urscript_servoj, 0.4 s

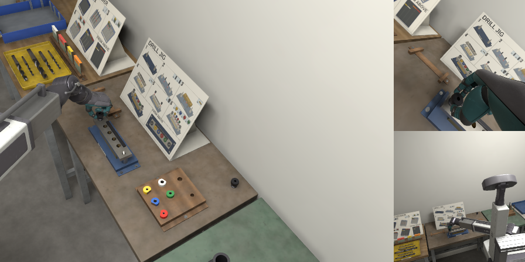R joints -49 80 137 -25 -51 45, 544 508 95, -2 0 -100, 96 27 -1, 22, tips 15 29 122, 24 67 123, 6 66 123, -8 28 66, -17 30 57. Torso joints 704. Base. Camera 361 -523 1093, 36 59 -72, 89 -44 9
servoj([-0.8623, 1.3964, 0.137, -0.4279, -0.8944, 0.7820])
rq_move(194)
set_thumb([0.015, 0.029, 0.122])
set_index([0.024, 0.067, 0.123])
set_middle([0.006, 0.066, 0.123])
set_ring([-0.008, 0.028, 0.066])
set_little([-0.017, 0.030, 0.057])
set_torso([0.704])
set_base([0.000, 0.000, 0.0000])

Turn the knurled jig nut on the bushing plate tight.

servoj([-0.9544, 1.4164, 0.218, -0.6471, -1.4739, 1.6962])
rq_move(235)
set_thumb([0.017, 0.043, 0.117])
set_index([0.023, 0.058, 0.121])
set_middle([0.006, 0.059, 0.120])
set_ring([-0.008, 0.028, 0.063])
set_little([-0.017, 0.031, 0.056])
set_base([0.000, 0.000, 0.0002])
